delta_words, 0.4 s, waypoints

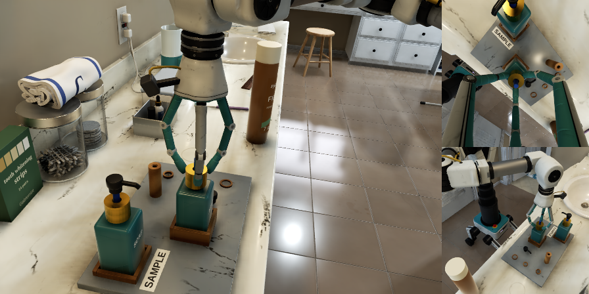R -17 347 485, 0 100 0, -9 0 100, 35, tips 0 -23 199, 22 13 199, -20 12 199. Base. Camera 497, 4 52 85, 100 -7 0

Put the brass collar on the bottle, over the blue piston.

R right 0 tipaway 0 open 10t500495501i503502500m494502500 B500500500
